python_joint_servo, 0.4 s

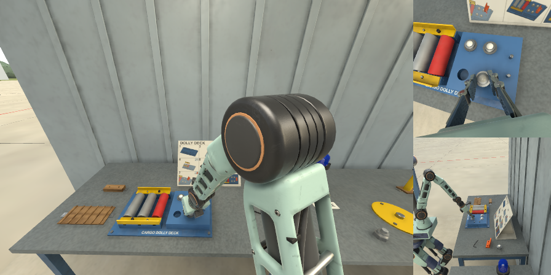R joints -25 18 1 131 -15 1 16, 472 212 73, 45 22 -87, 42 -91 -1, 31. Torso joints 301. Base. Camera 12 135 664, 91 0 -41, 0 -100 0
arm.servo_j([-0.429, 0.314, 0.019, 2.293, -0.268, 0.014, 0.279])
arm.gripper.move(0.031)
torso.move(0.301)
base.move(0.000, 0.000, 0.000)

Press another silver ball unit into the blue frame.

arm.servo_j([-0.465, 0.368, -0.020, 2.282, -0.265, -0.027, 0.281])
arm.gripper.move(0.000)
